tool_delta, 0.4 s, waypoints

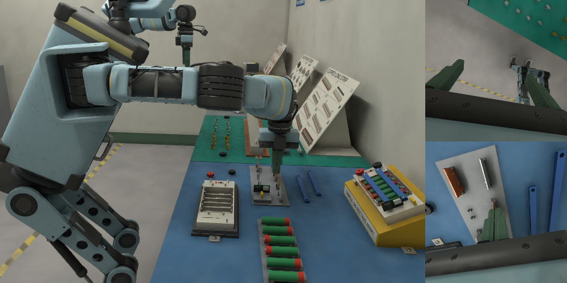R 197 419 987, 0 100 -1, 100 0 -6, 0. L -113 186 1604, 0 100 0, 16 0 -99, 110. Base. Camera 1257, 1 32 95, 100 -2 0

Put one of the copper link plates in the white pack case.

R478481460501499500500 L501500499500500500500 B500500500
